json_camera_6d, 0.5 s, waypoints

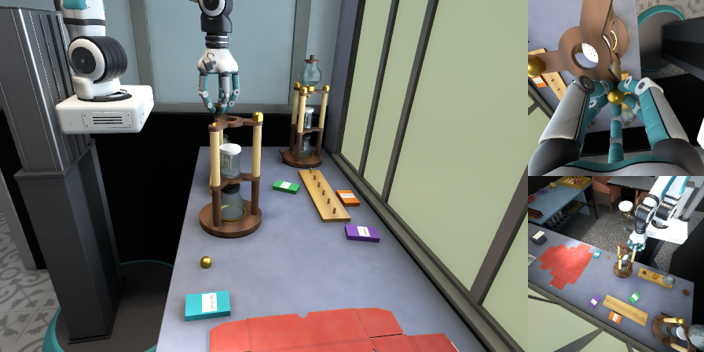R -126 -194 843, -4 90 43, -51 -39 77, 25, tips 0 -21 147, 19 -7 148, 12 17 147, -11 17 148, -18 -6 148. Base. Camera 531, 4 -90 -43
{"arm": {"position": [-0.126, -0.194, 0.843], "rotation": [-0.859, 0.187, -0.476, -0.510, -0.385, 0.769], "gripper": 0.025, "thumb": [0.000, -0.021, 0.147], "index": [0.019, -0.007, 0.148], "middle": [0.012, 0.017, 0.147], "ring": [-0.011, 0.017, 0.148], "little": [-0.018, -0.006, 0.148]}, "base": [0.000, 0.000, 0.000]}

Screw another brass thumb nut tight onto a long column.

{"arm": {"position": [-0.126, -0.193, 0.843], "rotation": [-0.861, -0.244, 0.446, 0.507, -0.350, 0.788], "gripper": 0.007, "thumb": [0.000, -0.003, 0.138], "index": [-0.002, 0.000, 0.134], "middle": [-0.001, 0.000, 0.135], "ring": [0.002, -0.003, 0.133], "little": [0.004, 0.001, 0.133]}, "base": [0.000, 0.000, 0.000]}
